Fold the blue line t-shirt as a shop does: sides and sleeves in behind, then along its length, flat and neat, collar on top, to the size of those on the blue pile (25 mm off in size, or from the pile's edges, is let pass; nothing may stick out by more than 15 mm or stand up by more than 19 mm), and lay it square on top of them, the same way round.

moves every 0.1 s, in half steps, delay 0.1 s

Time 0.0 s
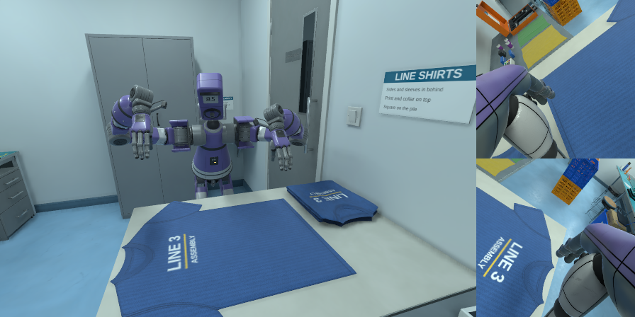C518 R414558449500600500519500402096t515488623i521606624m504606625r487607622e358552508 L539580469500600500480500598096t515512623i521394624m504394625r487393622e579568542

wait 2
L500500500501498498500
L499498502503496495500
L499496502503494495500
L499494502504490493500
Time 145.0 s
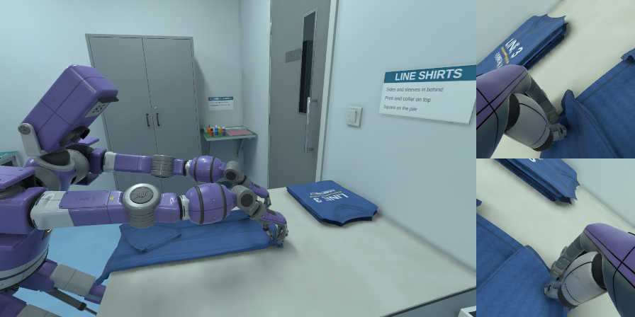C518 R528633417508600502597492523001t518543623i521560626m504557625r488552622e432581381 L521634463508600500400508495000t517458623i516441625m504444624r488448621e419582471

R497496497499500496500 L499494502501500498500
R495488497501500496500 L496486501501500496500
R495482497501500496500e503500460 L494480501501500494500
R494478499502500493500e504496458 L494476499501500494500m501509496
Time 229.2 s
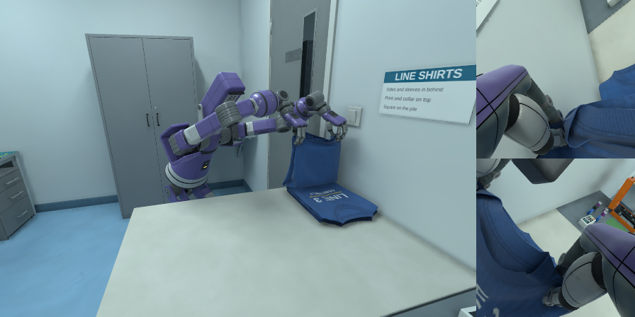C518 R569566503507600500556497417003t514533626i522550626m503551626r487548622e489531484 L617566510526596508444509583001t516467625i521450625m503451626r488452622e567558586

hold
hold
hold
hold
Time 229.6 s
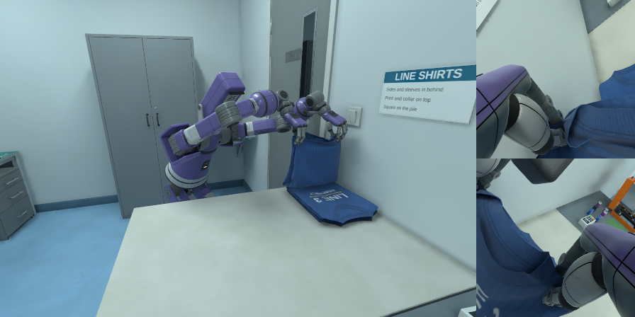C518 R569566503507600500556497417003t513533626i522550626m503551626r487548622e489531484 L617566510526596508444509583001t516467625i521450625m503451626r488452622e567558586

R503506489 L502506491
R505512478500502502500 L504514483500500502500
R507518469502504501500 L506520476
R508522467502504501500 L508522473500498502500
R510526465502504501500 L509526471
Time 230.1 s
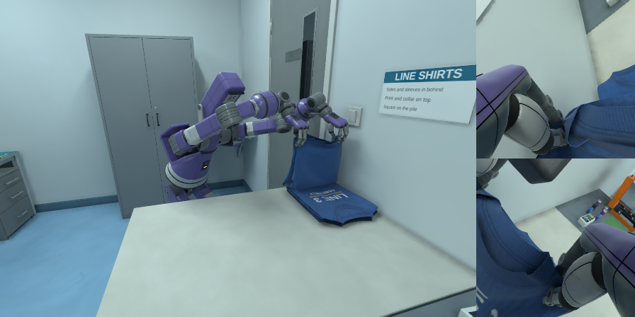C518 R570568500506600501555497416002t513533626i522550626m503551626r487548622e489533483 L618568507526596508444508583001t516467625i521450625m503451626r488453622e566558583

R511528462502504501500 L508528467
R512532458502504501500 L510530467500498502500
R512534456502504501500e501514487 L512534464
R513536454502504501500 L512536464500500502500
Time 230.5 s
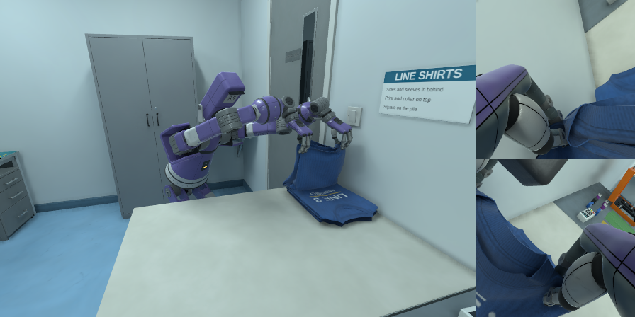C518 R573575491504600503552500415002t513533626i522550626m503551626r487548622e489538479 L620575500524597509443507582001t516467625i521450625m503451626r488453622e565560575

R514536455502502501500 L512536466502500501500
R514538455502502501500 L514538464502500501500
R514538457504502501500 L512538464502500501500
R513536460 L510538467502500501500
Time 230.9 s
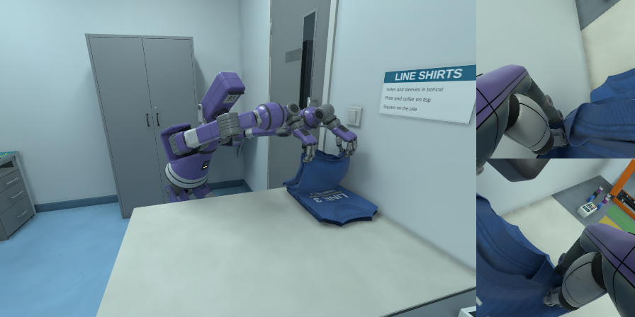C518 R576583481503600505550502414002t513533626i522550626m503551626r487548622e490543476 L623583492522597510443505582001t516467625i521450625m503451626r488453622e563562566

R512534464502502501500 L509534471
R509530469 L508530473502502500500
R508526475500502500500 L509526477
R506524476500502500500 L509522477500502500500
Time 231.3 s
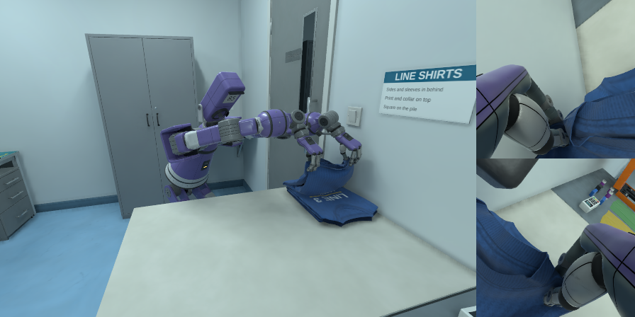C518 R578589475502600506550505413002t513533626i522550626m503551626r487548622e491547475 L625589487522597511443503582001t516467625i521450625m503451626r488453622e561563561

R507522480 L506520482500502502500
R506518484500502500500 L505516486
R503514489 L503514489
R502506493 L502508493
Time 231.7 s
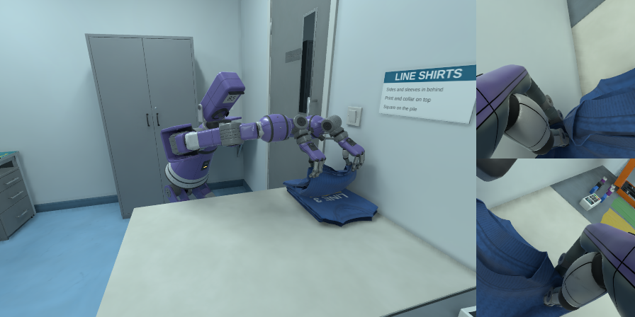C518 R580594470502600507548505413002t513533626i522550626m503551626r487548622e492550475 L626594483521597512444502583001t516467625i521450625m503451626r488453622e558562554

L501502498502500500500
R500500500
hold
hold
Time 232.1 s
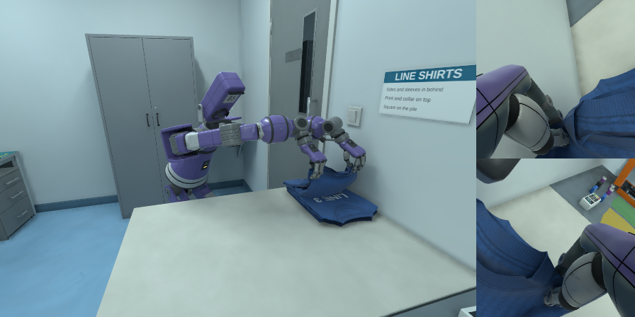C518 R580595469502600506548505413002t513533626i522550626m503551626r487548622e492551475 L626595482521597512444502583001t516467625i521450625m503451626r488453622e556562551

hold
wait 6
Le498510499
hold
Le494516491
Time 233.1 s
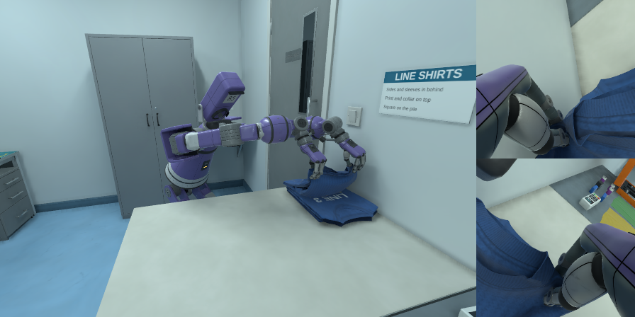C518 R580595469502600506548505413002t513533626i522550626m503551626r487548622e492551475 L627595482521597512444502583001t516467625i521450625m503451626r488453622e556563551

R500500500502500500500
R500500500 Le491516490
hold
Le491514488
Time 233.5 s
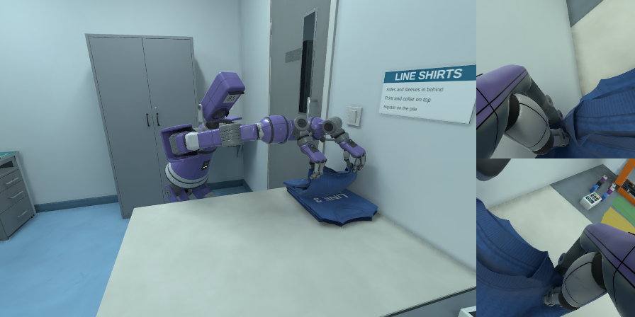C518 R580595469503600507548505413002t513533626i522550626m503551626r487548622e492551475 L627595482521597512444502583001t516467625i521450625m503451626r488453622e556565549

hold
Le491508488
hold
hold
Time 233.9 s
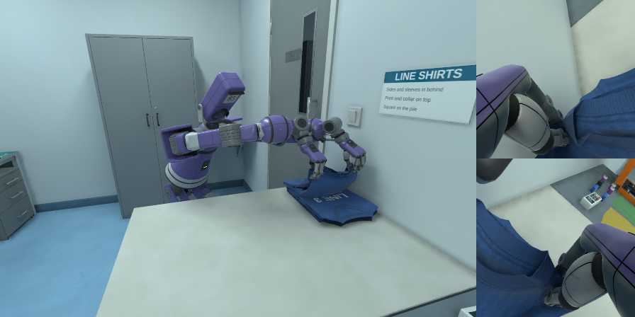C518 R580595469503600507548505413002t513533626i522550626m503551626r487548622e492551475 L626595482521597512444502583001t516467625i521450625m503451626r488453622e554568547

hold
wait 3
R500500502
R501500504 L499500504 B500501498
R500500508500498502500 L500500510500498500500 B501502495
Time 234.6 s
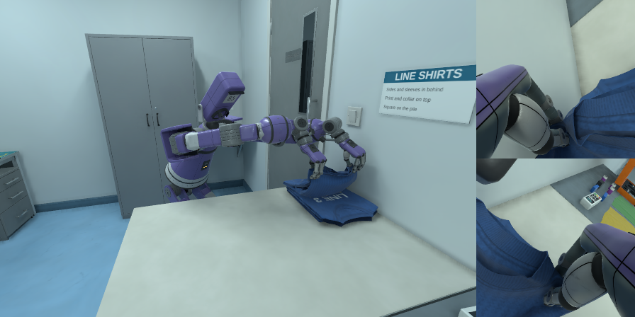C518 R580595470503600507548505413002t513533626i522550626m503551626r487548622e492551475 L626595482521597512444502583001t516467625i521450625m503451626r488453622e554568547

R501500512 L500500518500496500500 B503503493
R504500516500496500500 L502500524500496500500 B504505490
R505500519500494500500 L500502527500496500500 B504506488
R504500524500494500500 L502500533500494500500 B505507485
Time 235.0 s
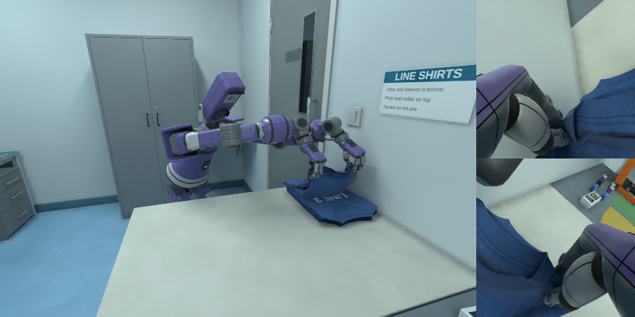C518 R580595469502600507548505412002t513533626i522550626m503551626r487548622e492551475 L626595482521597512444502583001t516467625i521450625m503451626r488453622e557572548

R503500528500494500500 L499500537500494500500 B506508484
R503500530500492500500e501492506 L500502541500492502500 B507509481
R506500532500492500500e502488508 L503502545500492502500 B507510480
R504498534500492500500e501496506 L500498549500492500500 B507511478
